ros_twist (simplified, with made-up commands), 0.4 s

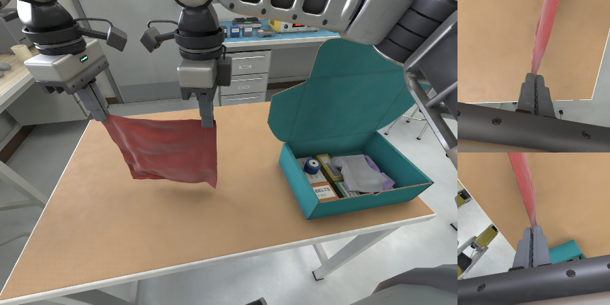R 424 -76 239, -1 0 -100, 92 -38 -1, 2. L 507 125 239, 1 0 -100, -93 38 0, 2. Base. Head -17 46. Camera 117 -24 465, 67 -21 -72, -30 -96 0

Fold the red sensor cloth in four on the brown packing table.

right_twist: {linear: {x: 0.084, y: -0.019, z: 0.012}, angular: {x: 0.00, y: -0.01, z: 0.52}}
right_gripper: {position: 0.005}
left_twist: {linear: {x: -0.028, y: 0.014, z: 0.012}, angular: {x: 0.00, y: -0.01, z: 0.52}}
left_gripper: {position: 0.000}
cmd_vel: {linear: {x: 0.000, y: 0.000}, angular: {z: 0.000}}
head: {pan: 0.00, tilt: 0.00}
